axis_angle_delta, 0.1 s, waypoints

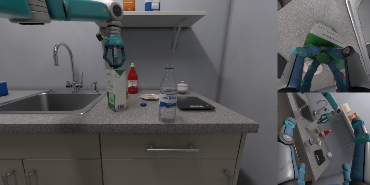R 330 -71 321, 15 99 -7, 96 -13 27, 126, tips 0 -73 123, 72 0 123, 0 72 123, -72 0 123. L 480 555 210, 1 0 -100, -88 48 -1, 20, tips 0 16 122, 17 0 122, 0 -17 121, -16 0 121. Camera 141 65 210, 69 69 -21, 71 -71 0

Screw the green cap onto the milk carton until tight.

right position: 0.1 0.1 0.0; rotation: -0.97 0.23 0.05 0.1
left position: 0.1 0.3 -0.6; rotation: -0.01 0.02 -1.00 11.3; gripper: 0.5; thumb: 0.0 -2.5 -1.7; index: -3.5 0.0 -2.8; middle: 0.0 3.7 -2.9; ring: 3.4 -0.1 -2.6
